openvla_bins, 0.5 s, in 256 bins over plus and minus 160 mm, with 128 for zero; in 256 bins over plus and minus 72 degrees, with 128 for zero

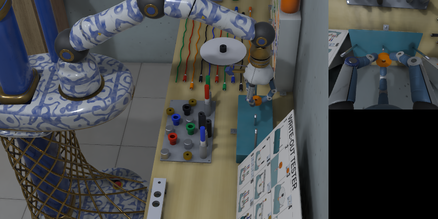R 295 -34 1680, 5 72 69, 57 -59 58, 32, tips 0 -22 146, 21 12 146, -21 12 146. Base. Camera 1302, -7 -73 -68

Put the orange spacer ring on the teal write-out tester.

130 138 136 128 129 129 30 128 125 130 132 130 130 124 130 131 128 128 128
